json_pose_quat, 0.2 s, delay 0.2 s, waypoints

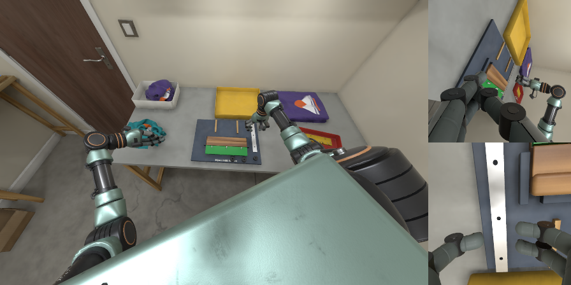R 482 -471 873, 0 0 -100, 48 88 0, 34, tips 0 -26 130, 12 25 131, -12 25 131. L 573 36 1008, 18 -85 -50, 10 -49 87, 0, tips 0 -27 139, 12 -25 156, -12 -20 154. Base. Camera 117 -31 1554, 48 -22 -85, -42 -91 0
{"right": {"position": [0.482, -0.471, 0.873], "rotation": [0.000, -0.247, -0.969, 0.001], "gripper": 0.034, "thumb": [0.000, -0.026, 0.130], "index": [0.012, 0.025, 0.131], "middle": [-0.012, 0.025, 0.131]}, "left": {"position": [0.573, 0.036, 1.008], "rotation": [0.498, 0.861, 0.090, 0.052], "gripper": 0.000, "thumb": [0.000, -0.027, 0.139], "index": [0.012, -0.025, 0.156], "middle": [-0.012, -0.020, 0.154]}, "base": [0.000, 0.000, 0.000]}

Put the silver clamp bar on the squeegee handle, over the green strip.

{"right": {"position": [0.481, -0.470, 0.864], "rotation": [0.000, -0.250, -0.968, -0.002], "gripper": 0.035, "thumb": [0.000, -0.027, 0.130], "index": [0.012, 0.026, 0.131]}, "left": {"rotation": [0.502, 0.859, 0.088, 0.051], "thumb": [0.000, -0.034, 0.131], "index": [0.012, -0.018, 0.155], "middle": [-0.012, -0.015, 0.153]}}
